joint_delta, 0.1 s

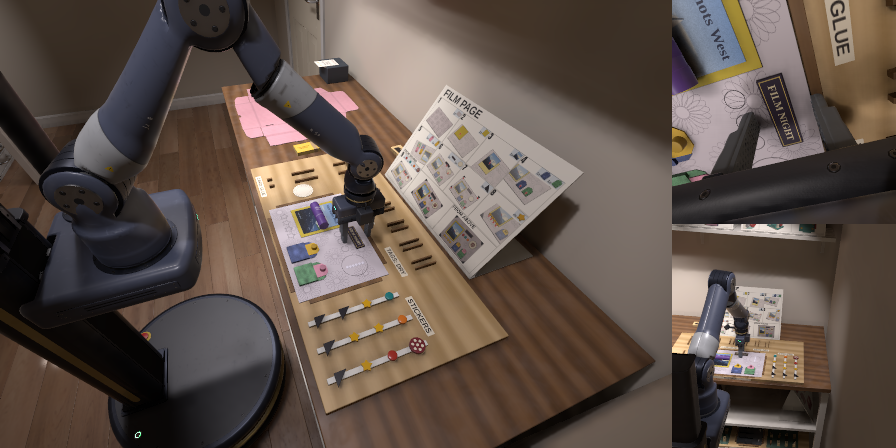R joints 11 51 83 0 46 79, 538 -88 30, 0 0 -100, 100 0 0, 52. Torso joints 502. Base. Camera 307 -550 594, 25 65 -72, 94 -35 1

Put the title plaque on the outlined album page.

R497475504500521503501 B500500500
